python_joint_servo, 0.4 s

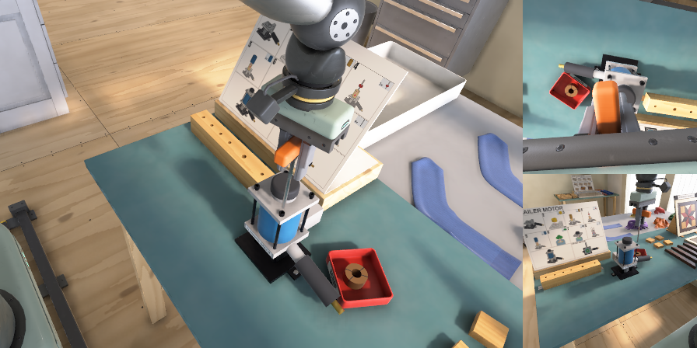R joints -3 17 -16 104 6 60 149, 502 -89 1106, 0 0 -100, -25 97 0, 19. Torso joints 574. Camera 200 -342 1474, 49 51 -71, 78 -62 9
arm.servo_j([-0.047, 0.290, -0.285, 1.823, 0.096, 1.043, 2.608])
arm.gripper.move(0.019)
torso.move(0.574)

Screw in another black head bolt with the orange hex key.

arm.servo_j([0.015, 0.285, -0.208, 1.763, 0.067, 1.103, 2.113])
arm.gripper.move(0.000)
